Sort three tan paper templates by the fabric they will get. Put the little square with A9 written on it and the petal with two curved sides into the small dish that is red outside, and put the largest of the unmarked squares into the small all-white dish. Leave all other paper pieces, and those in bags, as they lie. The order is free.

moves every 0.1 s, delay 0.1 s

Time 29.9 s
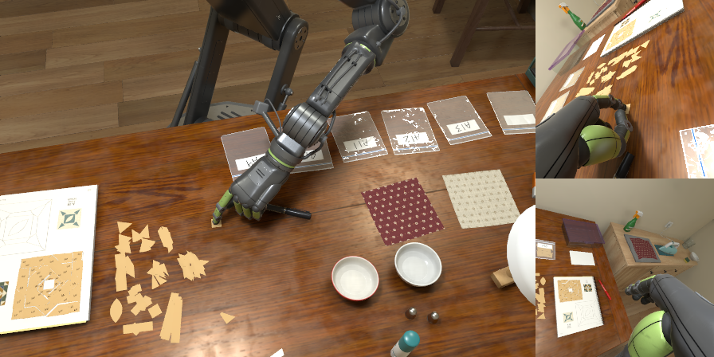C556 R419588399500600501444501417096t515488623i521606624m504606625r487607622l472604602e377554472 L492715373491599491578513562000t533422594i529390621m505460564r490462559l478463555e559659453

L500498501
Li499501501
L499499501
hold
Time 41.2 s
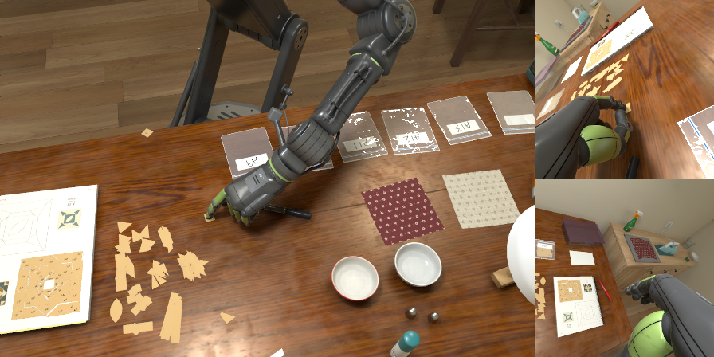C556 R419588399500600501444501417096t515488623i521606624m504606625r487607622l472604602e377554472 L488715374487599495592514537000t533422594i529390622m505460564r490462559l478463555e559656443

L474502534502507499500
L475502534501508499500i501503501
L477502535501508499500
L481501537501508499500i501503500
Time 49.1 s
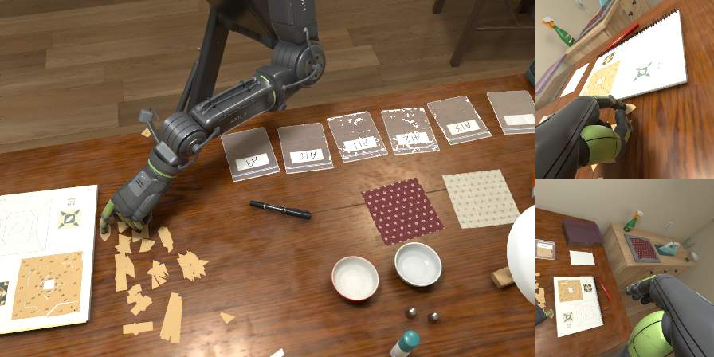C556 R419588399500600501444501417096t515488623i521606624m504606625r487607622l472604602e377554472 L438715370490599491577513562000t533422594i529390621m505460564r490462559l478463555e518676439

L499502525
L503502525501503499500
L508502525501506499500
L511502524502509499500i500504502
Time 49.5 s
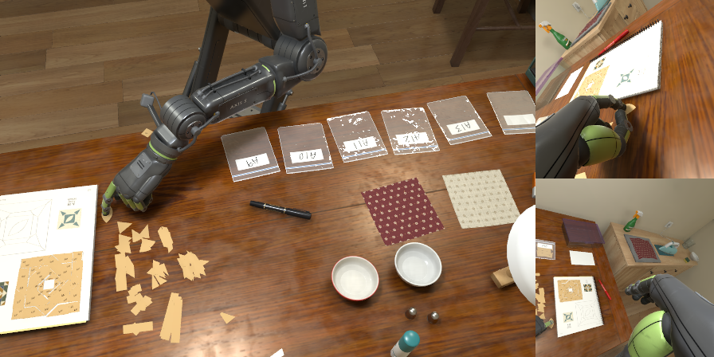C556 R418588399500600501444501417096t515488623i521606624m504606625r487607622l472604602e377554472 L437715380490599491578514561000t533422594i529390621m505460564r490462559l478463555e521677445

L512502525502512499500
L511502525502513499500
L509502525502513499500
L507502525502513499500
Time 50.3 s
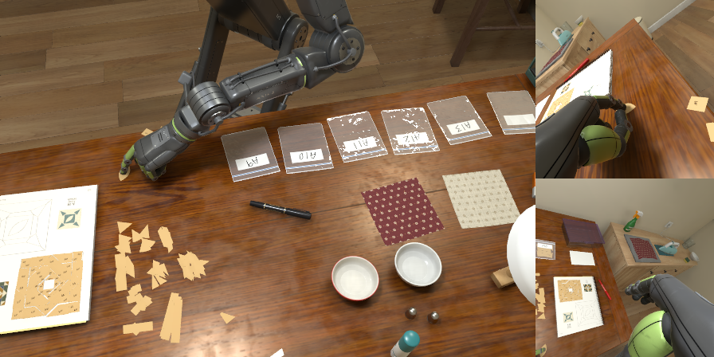C556 R419588399500600501444501417096t515488623i521606624m504606625r487607622l472604602e377554472 L443715399486599497594514531000t533422594i529389621m505460564r490462559l478463555e538671444

L496502524502513499500i500506502
L496502524501512499500
L496502523501511498500
L497502520501509498500
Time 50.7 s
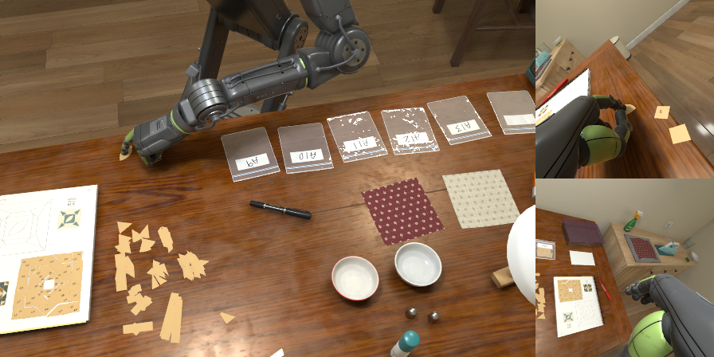C556 R419588399500600501444501417096t515488623i521606624m504606625r487607622l472604602e377554472 L441715409485599501598515513000t533422594i528391621m505460564r490462559l478463555e540669441

L499502516i501504501
L500502511
hold
hold
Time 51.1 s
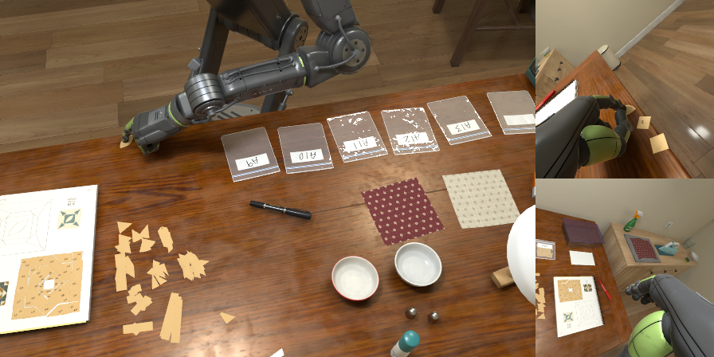C556 R419588399500600501444501417096t515488623i521606624m504606625r487607622l472604602e377554472 L440715415486599503599514505000t533422594i528391621m505460564r490462559l478463555e540669441

hold
L501497502
L501491502i501503501
L500481501i501500501
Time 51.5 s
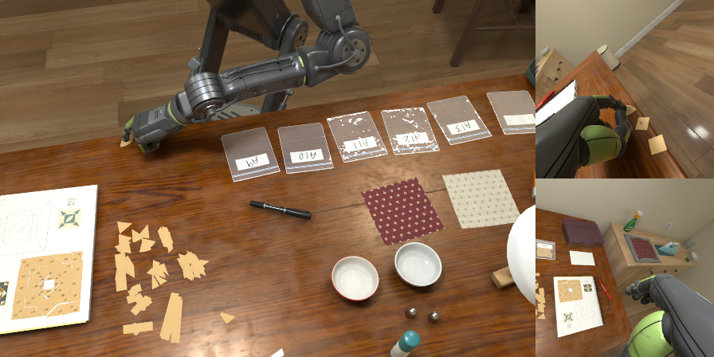C556 R419588399500600501444501417096t515488623i521606624m504606625r487607622l472604602e377554472 L440715415486599504599514505000t533422594i529393622m505460564r490462559l478463555e540669441

L499474501i500497499
L500477501i499497499
L500485501
L499492502
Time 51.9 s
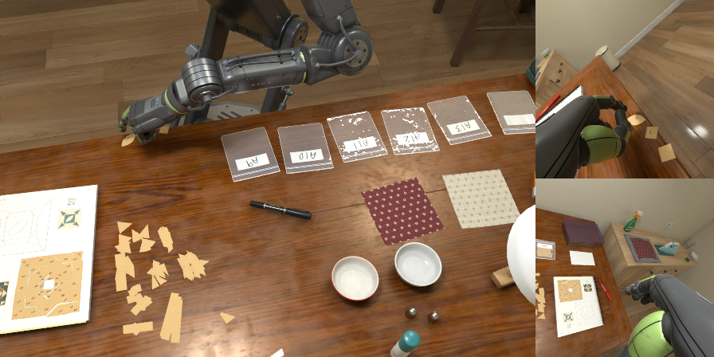C556 R419588399500600501444501417096t515488623i521606624m504606625r487607622l472604602e377554472 L440706415487599503599513505000t533422594i529392622m505460564r490462559l478463555e541668439

Li500499500
L500499501
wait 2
Lt500507508i498501500m500500501
Lt497528524i494502501m500499503r500500501
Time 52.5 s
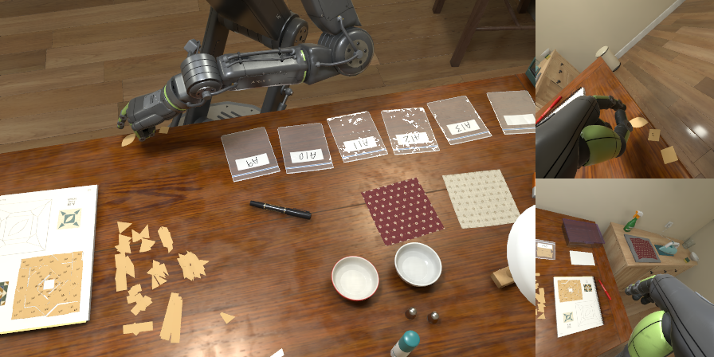C556 R419588399500600501444501417096t515488623i521606624m504606625r487607622l472604602e377554472 L440704415487599503599513505000t533422594i529390622m505460564r490462559l478463555e541668438

Lt491555531i491503502m501499505r500500502l500499501
Lt485576520i492503502m501497508r500499505l501499503
Lt487556507i493503501m501498507
Lt491536496m500498505
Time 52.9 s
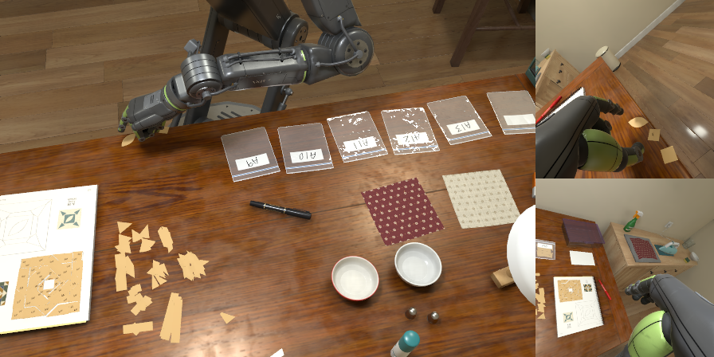C556 R419588399500600501444501417096t515488623i521606624m504606625r487607622l472604602e377554472 L440704415487599503599513505035t525475627i520392623m506459570r490462561l478462556e541668438

Lt496516496l500500501
Li499500500r500499501
Lt499503499l500499501
Lr500499501
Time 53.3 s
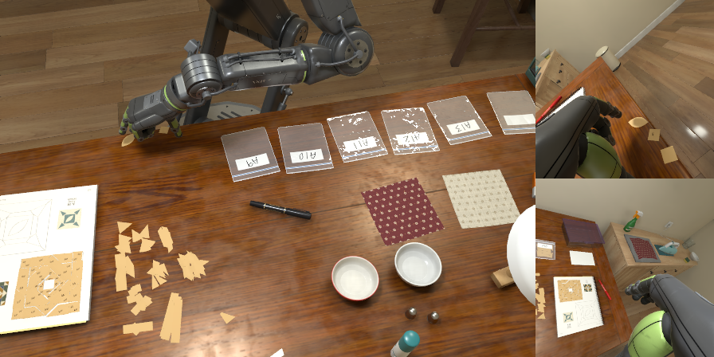C556 R419588399500600501444501417096t515488623i521606624m504606625r487607622l472604602e377554472 L440704415487599503599513505071t516512623i515394624m506457574r490461564l479462558e541668438

Lt500499501i500502501r500499501l500499501
L497499502498504499500r500499501
L495499504495507497500t500496501i500504501
L494499505492510495500t500492502i500507502m500500499
L493500506491513493500t500495501i500503500m500499500
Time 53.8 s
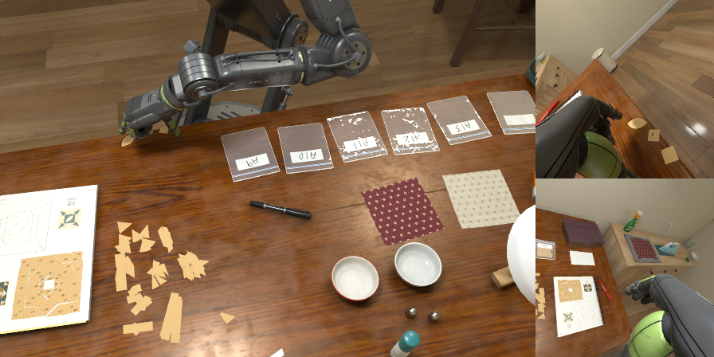C556 R419588399500600501444501417096t515488623i521606624m504606625r487607622l472604602e377554472 L439704416489599500599511499068t515511623i515398625m506457574r490460566l478461559e539668437

L492500506491513493500t500493502i500503501m500500499
L492500507491513493500t500498500i500498499m500500501
L493500507491514493500
L493500506491514493500i500499499
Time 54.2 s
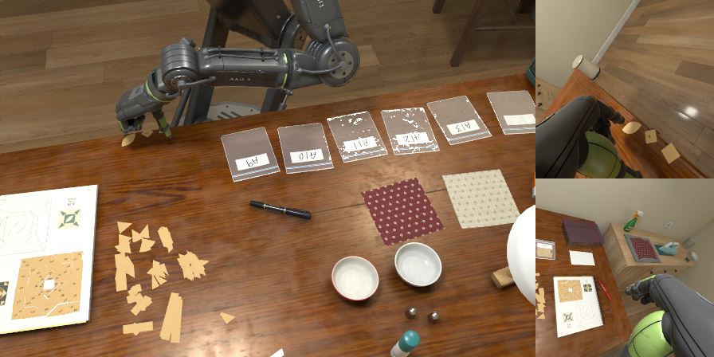C556 R418588399500600501444501417096t515488623i521606624m504606625r487607622l472604602e377554472 L436705418499599488598499479056t516502626i515405627m506456574r490460566l478461559e533668431

L492500506491513494500t500498499i500502499
L492500507491513494500t500495501i500505501m500500499
L493500507490513493500t500482501i500517501m500500497r500500498l501500498
L493500507490513493500t499497500i499503500m500500499r500500501l501500500
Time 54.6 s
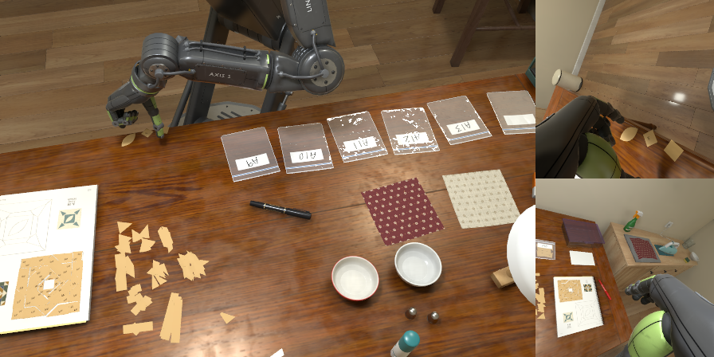C556 R419588399500600501444501417096t515488623i521606624m504606625r487607622l472604602e378554472 L433705419505596474591485461055t516501625i515406626m506456575r490460566l478461559e525668426

L493500506491513493500i500498499m500500501r500500501
L493499506491514494500t500503499i500497499l500500501
L493499506491514494500
L493499506491513493500i500503500
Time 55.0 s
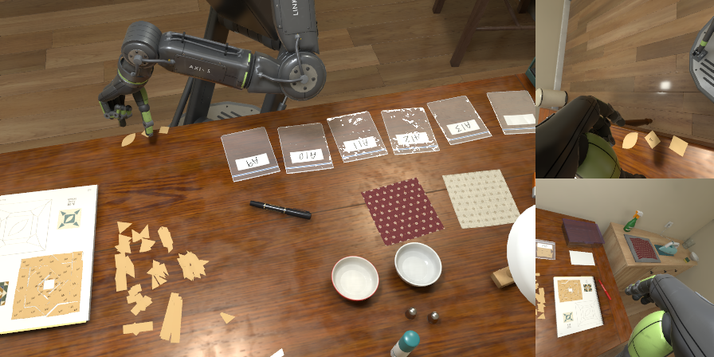C556 R418588399500600501444501417096t515488623i521606624m504606625r487607622l472604602e378554472 L430705421507591459579469446048t515496625i515410626m506456574r490460566l479461559e517668422

L493500506491513493500t500497500i500503500
L493501507491513493500t500496500i500503500
L494502506491513493500i500503500
L494502506491513494500t500492500i500503500
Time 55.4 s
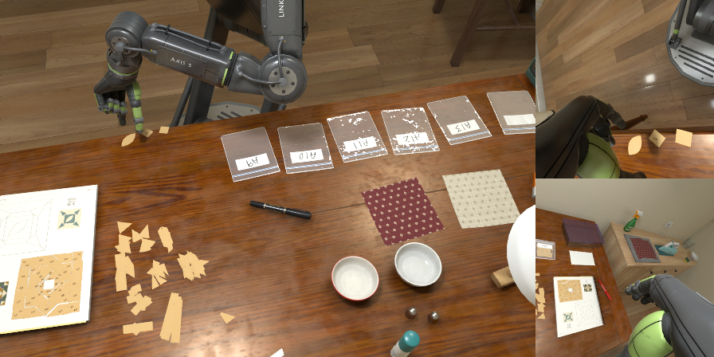C556 R418588399500600501444501417096t515488623i521606624m504606625r487607622l472604602e378554472 L427705423507583445563453437042t515493625i515414626m506456574r490460566l479461560e508668420

L494502506491514494500t500497500i500503500
L494503506491514493500t500493500i500509500
L495503504491513493500t500493499i500508499m500500499r500500499l500500499
L495502504491513494500t501482497i502518497m500500497r500500497l500500497
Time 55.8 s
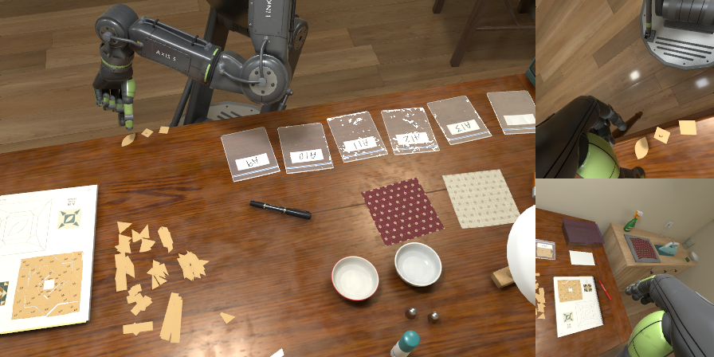C556 R418588399500600501444501417096t515488623i521606624m504606625r487607622l472604602e378554472 L424706425502574433543439434034t515487625i515420626m506456574r490460566l479461560e501667419

L495500504491513494500t500497500i500504500m500500501r499500500l500500501
L496499504491513494500t499499501i499502501m500500501r500500501l500500501
L498502502494508496500t499501501i499500501
L499506500t501490498i501510498m500500497r500500498l500500498
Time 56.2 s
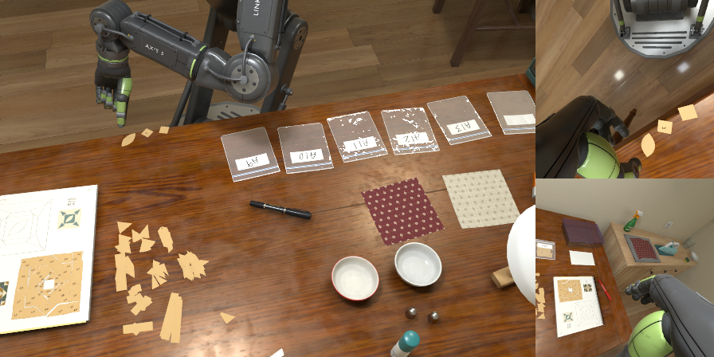C556 R418588399500600501444501417096t515488623i521606624m504606625r487607622l472604602e378554472 L422706426494564423524426437020t515478624i516429625m506457574r490460565l479461559e495665418

L500511500t500497499i500503499m500499500r500500501l501500500
L501513500t500501500i499497500m500500501r500500501l500500501
L501508500i499495501
hold
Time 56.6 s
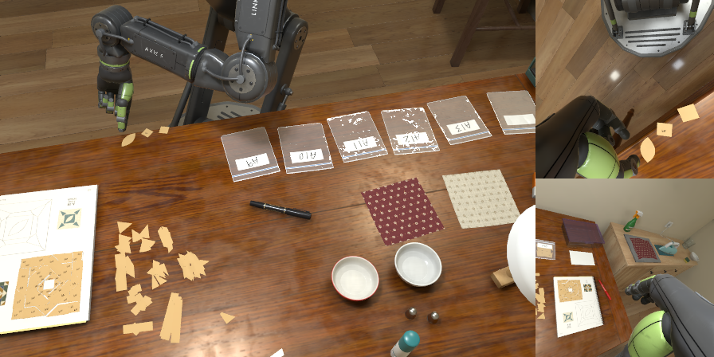C556 R418588399500600501444501417096t515488623i521606624m504606625r487607622l472604602e377554472 L421711425494563422522425438014t515474623i516433625m506456573r490460566l479461559e495666418

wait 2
L501500500
L503501499
L504502498
L504503498
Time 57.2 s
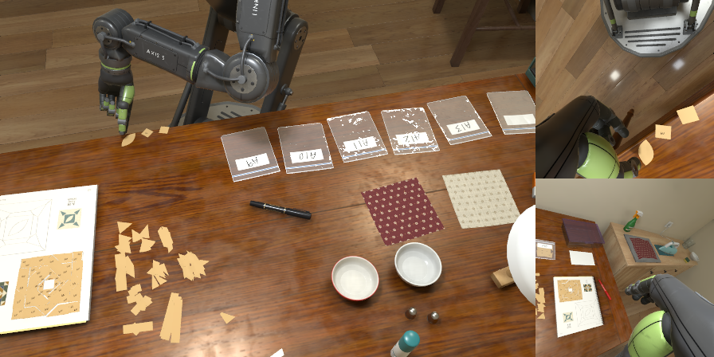C556 R418588399500600501444501417096t515488623i521606624m504606625r487607622l472604602e377554472 L422712425494563422522425438017t515476624i515431625m506457574r490460566l478461560e495666418

L504503498
L503503499
L503503499
L503504499
